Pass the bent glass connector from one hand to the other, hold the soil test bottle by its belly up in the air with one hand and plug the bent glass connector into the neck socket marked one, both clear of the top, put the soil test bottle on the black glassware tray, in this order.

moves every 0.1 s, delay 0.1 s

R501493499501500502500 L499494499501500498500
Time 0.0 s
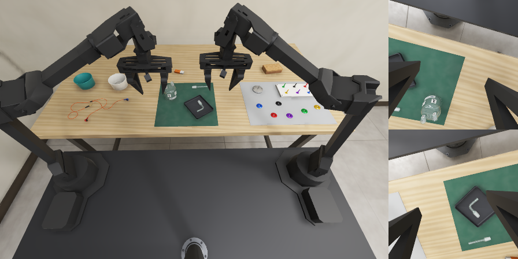C557 R527596349501600499400501498066 L469596345499600499400499499066

R500499502501499502500 L499494499502499498500
R498508507501497501490 L500494500505498497500
R496520517502494501500 L502495500509495495500
R495532528503491501482 L506495500514493493500
R493544538504488501500 L509495500518491490500
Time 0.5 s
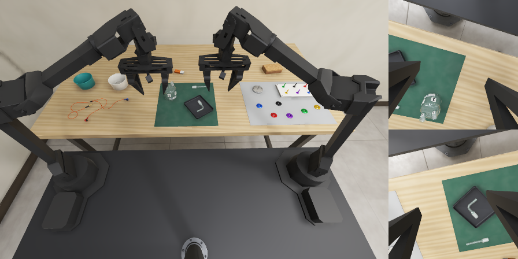C557 R526600351501600500400501493050 L470597346499600503400500495066

R490552545505485501492 L512496502522489489500
R487557550505483501500 L513497503523488488500
R485560552506483502493 L513496504524488488500
R483561555506483502500 L512496504525488488500
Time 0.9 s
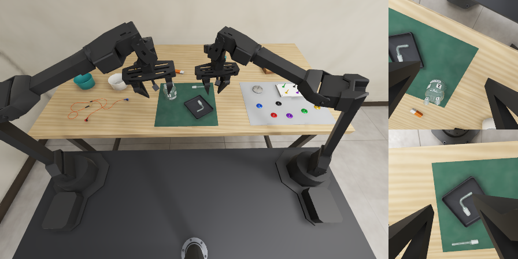C557 R523617365500600504403501475034 L475600347506597525402511482066

R482560556507484503497 L512495504525488488500
R484556552506485503500 L512497504524489490500
R486547545506487504500 L513501504521491492500
R489535535506490504500 L510501503517493494500
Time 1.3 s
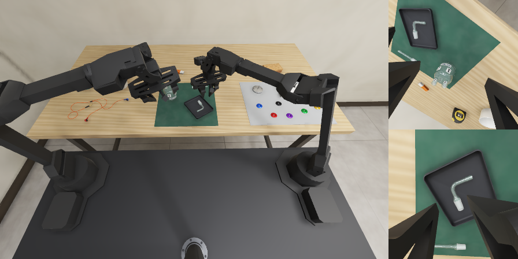C557 R518639382498600509410502457030 L479602348510586550408527473066

R492522524505493504500 L507500502513495495500
R493509515 L505499502
R496501508502498502500
R497497505
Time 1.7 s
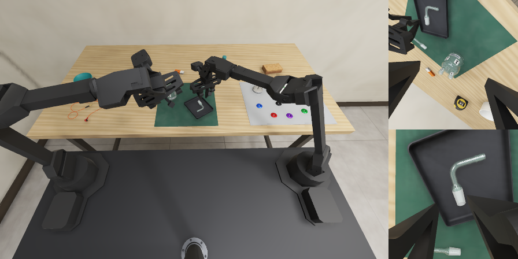C557 R516648389495599512414502450030 L482603349511579561411535471066

L500498501502500499500
hold
hold
R497494504 L501496499
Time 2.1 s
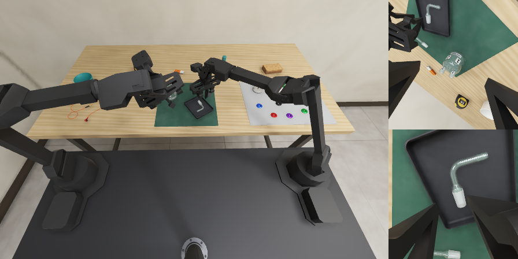C557 R516649389495599512414502449030 L482603349510578562411535471066

R496499505501500501497
R493507508
R490514511501500501500
R488515512
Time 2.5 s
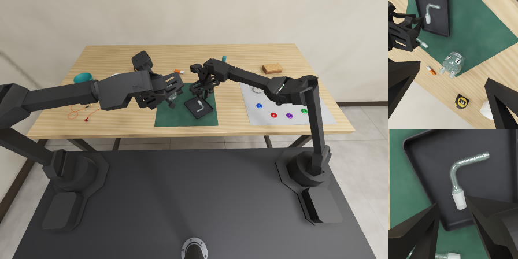C557 R515652389496599511414502449027 L482603349510578562411535471066

R489513512
R492506510
R495500508
hold
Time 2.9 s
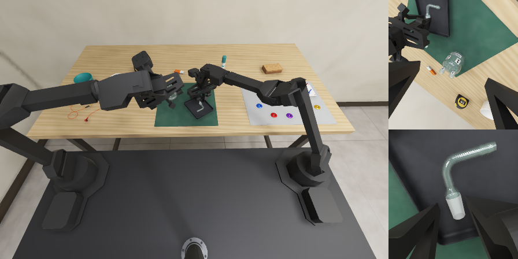C557 R513659391497599510414503449027 L482603349510578562411535471066

R497493506
R497492505
hold
R497492504502500502483
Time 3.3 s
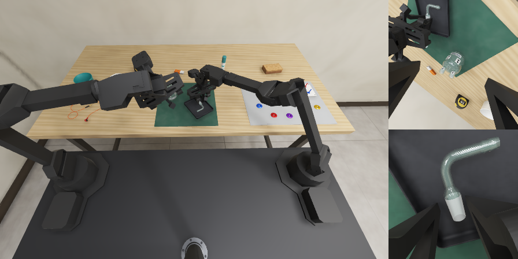C557 R513659392496599511414502449027 L482603349510578562411535471066

hold
hold
R497492504502500501495
hold
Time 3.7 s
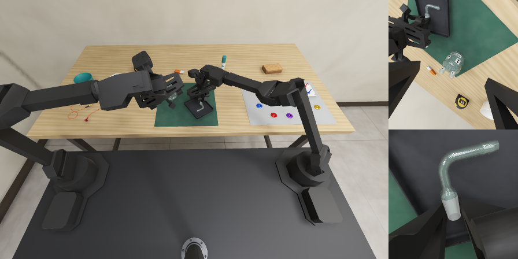C557 R513659392496599511414502449013 L482603349510578562411535471066

hold
R498490504
R498482503502501503500 L503496501503499498500
R497472502501501504500 L507496503505498497492
R495461501499503507500 L515499506508496495500
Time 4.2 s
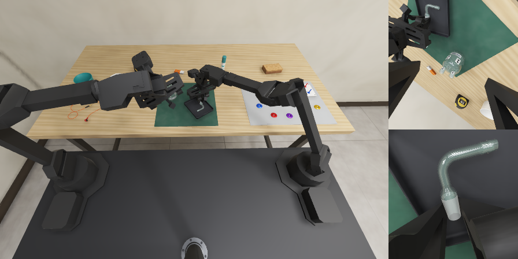C557 R513659392497599511414503449013 L482603349510577563411536471066

R493449500496505512500 L522503509511494494492
R488440497491508518500 L527505511514492492500
R484434494487511524500 L529505513516491492494
R480435489482513528500 L531504513518491491500
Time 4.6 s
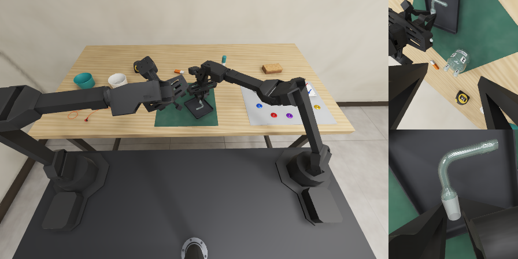C557 R511652390489599501411491455013 L488607352508569572416544467045

R479438485480514531500 L533504514518491492493
R477439484479514532500 L532504515518491491500
R478440484478514532500 L530504517518491492490
R479444485480513530500 L525503519516491493500
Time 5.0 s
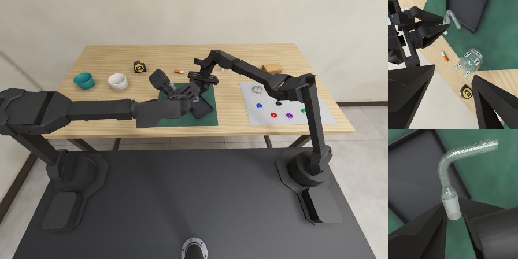C557 R505640385459590482414456476013 L497611356504555584424556467029

R481447487483511527500 L521503519514493494500
R484453490488509522500 L516500517510495495500
R488460492492506516500 L510498515507497496500
R493467495497504511500 L505495512
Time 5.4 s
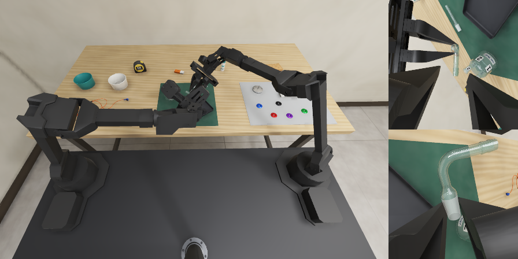C557 R499631381436572471426433498013 L504615361500543590429564470028

hold
hold
hold
L500495506500499497500
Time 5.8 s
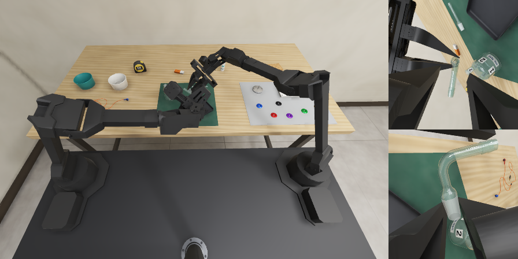C557 R498629380433568470429430502013 L504616363499542591430565470028

L497500511499499496497
L495504519498497494500
L493506527498497493500
L495503528499497493500
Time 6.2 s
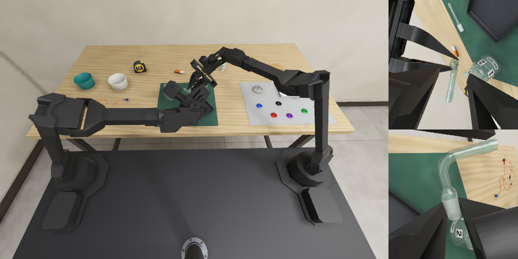C557 R498629380433568470429430502013 L503618367499544590434567467028

L499499525501498495500
L502497517
hold
L504491505501501497500
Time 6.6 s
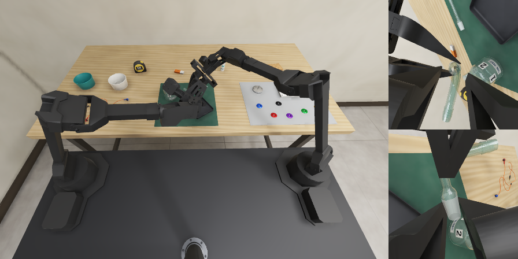C557 R498629380433568470429430502013 L502621373498544590436568465025

hold
hold
hold
L498488502
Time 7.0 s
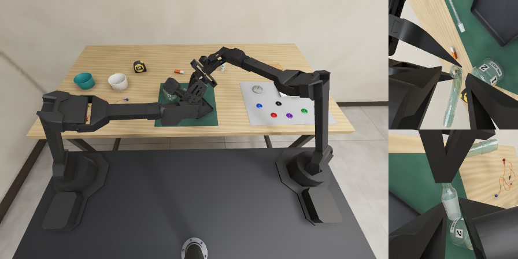C557 R498629380433568470429430502013 L503621373499544590436569466025

L495487501
hold
L495485501502500497500
hold
hold
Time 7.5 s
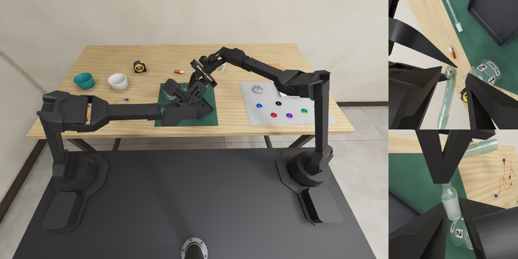C557 R498629380433568470429430502013 L502622373499545589435568465025

L498479502502500496475
hold
R501477501503500504504
L497480502
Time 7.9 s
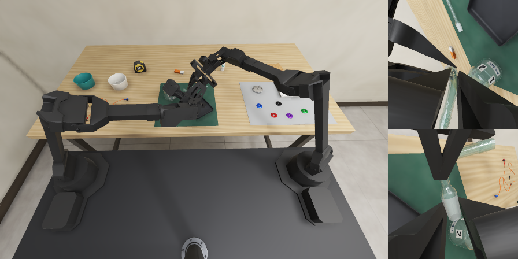C557 R498629380433568470429430502013 L502622373499544590435568466007

hold
hold
L497481502
hold
hold
R499487500502500502500
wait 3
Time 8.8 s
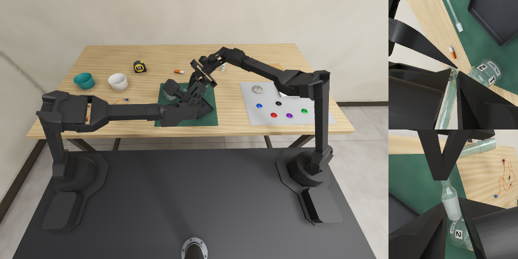C557 R498629380433568470429430502013 L502622373499544590435568466007

R499487500502500502523
hold
hold
hold
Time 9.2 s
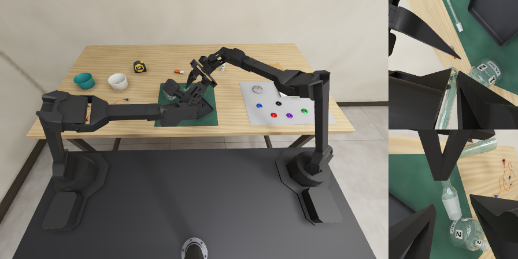C557 R498629380433568470429430502036 L502622373499544590435568466007

R501484500502500503500
R506478501
R511473503505499504503 L497480502
R513468508509498505500 L498478502501499495500
R510467513516496506504 L495475503499498493500
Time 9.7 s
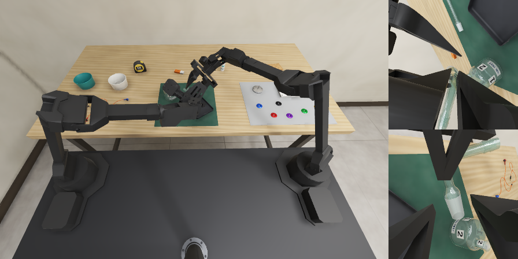C557 R499629380433568470429430501039 L502622373499544590435568466007

R503473515524494507500 L490472505495495490500
R495480516531491507505 L483467508489491485500
R488485515536489508500 L476464509483487481500
R484490513538488509504 L470462510478484478500
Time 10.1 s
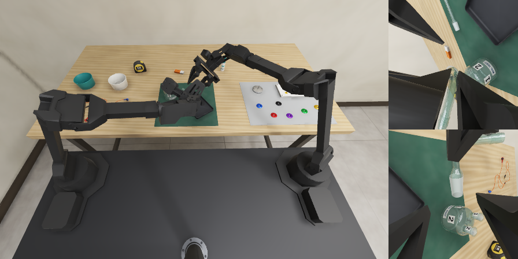C557 R500627386432571481433429479048 L499621374497552585442568456007

R481494513539488509500 L466460510475482476500
R480497514538488509505 L464459509474481474500
R479501515538488509500 L464459509474481474500
R479504516538488508504 L464460509474481474500
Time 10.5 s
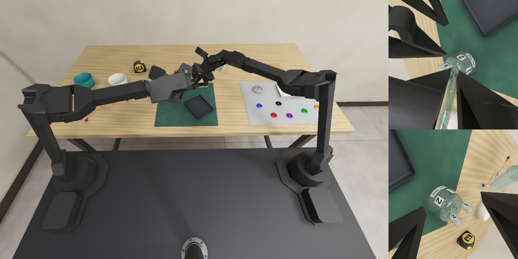C557 R494632390428570499444442442057 L489616377495576565468561427007

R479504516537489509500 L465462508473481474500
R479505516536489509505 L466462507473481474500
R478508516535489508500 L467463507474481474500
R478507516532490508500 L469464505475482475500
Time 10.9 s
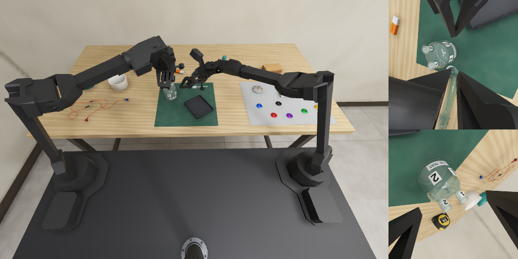C557 R488635395422560515460470414066 L478610380503593537500537407007

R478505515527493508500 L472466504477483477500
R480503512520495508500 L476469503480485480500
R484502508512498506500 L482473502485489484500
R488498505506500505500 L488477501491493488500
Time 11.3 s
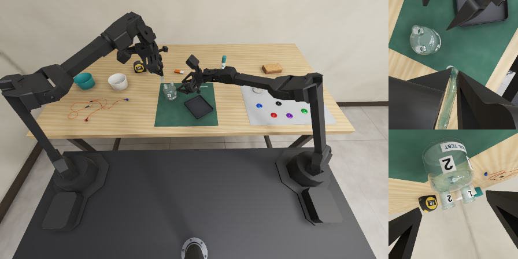C557 R482641400416549524471496404066 L469606383518598512523508403007

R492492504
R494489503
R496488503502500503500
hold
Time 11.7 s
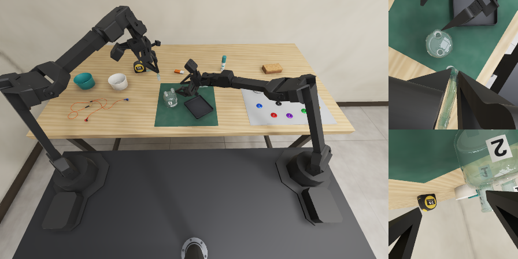C557 R480643400416548525470497405066 L467605383524597506528499404007

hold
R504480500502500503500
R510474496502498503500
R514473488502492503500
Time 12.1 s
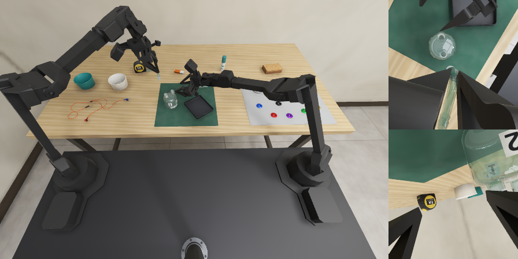C557 R481643400415547524471498404066 L467605383524597506528499404007

R513468480502484504500
R506475474502477504500
R498485470501474502500
R495487475502478502500
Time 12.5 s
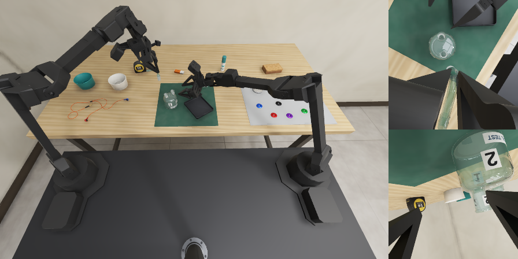C557 R484643393412547509489498401066 L467604383524597506528499404007

R493490483502485502500
hold
hold
hold
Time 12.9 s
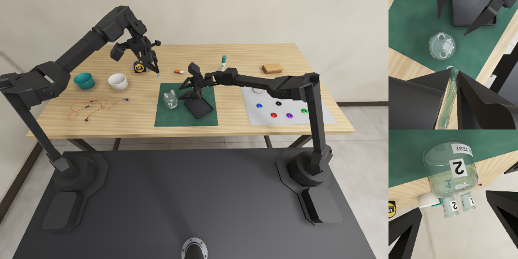C557 R483642387412547495505497400066 L467604383524597506528499404007

hold
R492490501
R485491501
R475492500502499502500
R465492498503498502500
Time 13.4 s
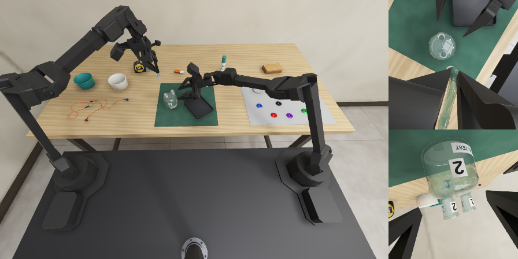C557 R481643388412547494505497400066 L467604383524597506528499404007

R460493497
R459494497503498502500
R462496499
R467498501
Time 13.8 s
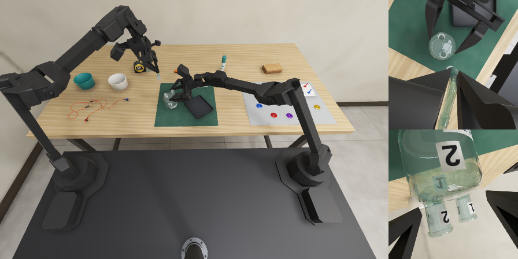C557 R469645386412547493507498400066 L467604383524597506528499404007

R475499503503500502500
R481501504
R487501504
R490501503503501503500
